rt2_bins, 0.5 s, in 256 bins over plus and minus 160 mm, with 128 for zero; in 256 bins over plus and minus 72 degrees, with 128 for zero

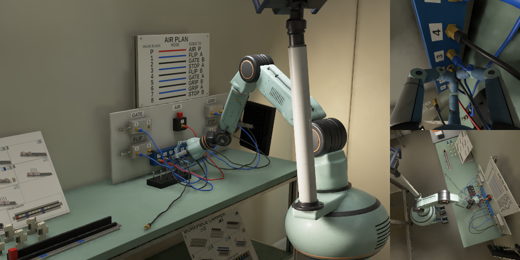R 679 -46 61, 83 29 -48, -56 41 -71, 6, tips 0 -9 129, 11 5 132, -12 4 133. Base. Camera -790 1548 659, 63 -74 -21, -76 -65 1

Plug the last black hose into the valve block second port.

0 139 128 128 128 128 128 247 128 129 127 126 127 126 130 127 126 128 128 128
